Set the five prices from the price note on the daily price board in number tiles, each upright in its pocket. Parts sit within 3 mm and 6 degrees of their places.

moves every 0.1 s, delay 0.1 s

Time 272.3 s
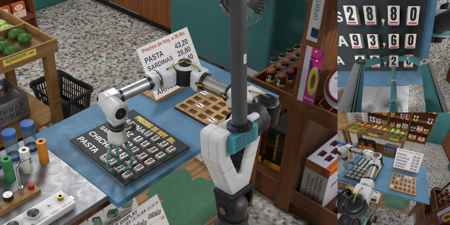C535 R450840638500600500521500402030t500479700i519511699m482510700e517762697

Rt500499500i501500500m499500500
Rt500498499i501500499m499500499
Rt500498500i502500499m498501499
Rt500497500i502501500m498501500
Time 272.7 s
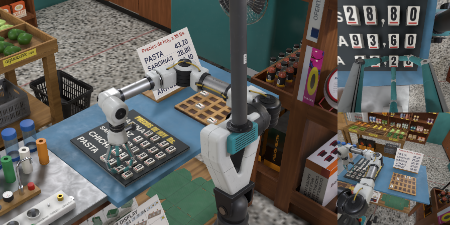C535 R450841639500600500521500402034t500477699i521512699m480511699e517762697

R500499498i502501500m498501500
Ri501501500m498501500
Rm499501500
hold
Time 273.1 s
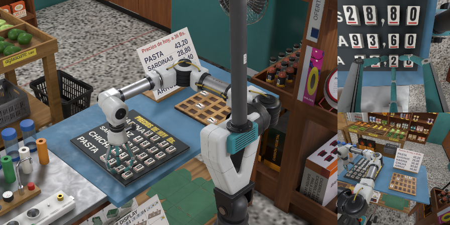C535 R450840638500600500521500402038t500474700i522512699m478512699e517762697

R500498499
hold
R500494499
R500489499
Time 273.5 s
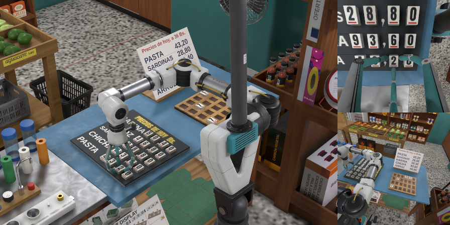C535 R450840638500600500521500402038t500474700i522512699m478512699e517762697

R500480499
R500471499
R500461497
R499451494
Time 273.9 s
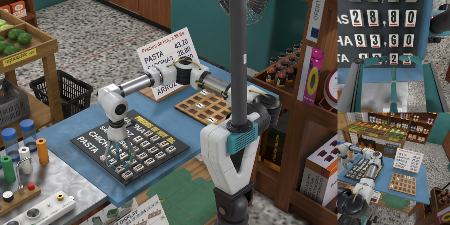C535 R450832638500600500520500402038t500474700i522513699m478512699e518758696

R500446491
R500443489
R500448490
R500457492
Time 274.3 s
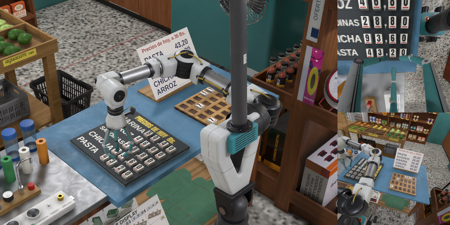C535 R450816636500600500520500402038t500474700i522513699m478512699e517749694

R500470494
R500483496
hold
hold
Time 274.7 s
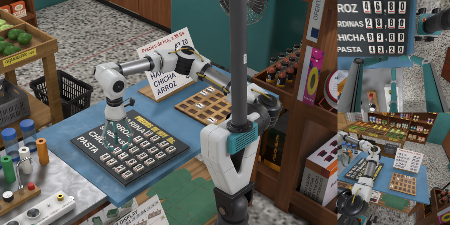C535 R450808635500600500521500402038t500474700i522513699m478512699e517745692

hold
hold
hold
hold
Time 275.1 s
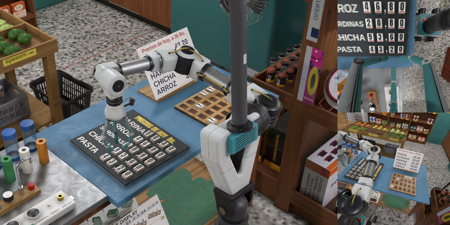C535 R450808635500600500521500402038t500474700i522513699m478512699e517745692

hold
hold
hold
hold
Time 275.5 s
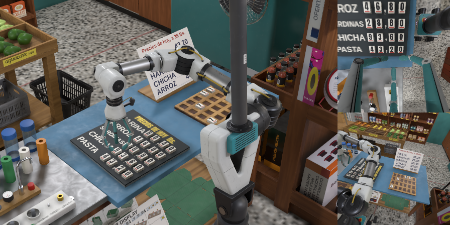C535 R450808635500600500521500402038t500474700i522513699m478512699e517745692

done
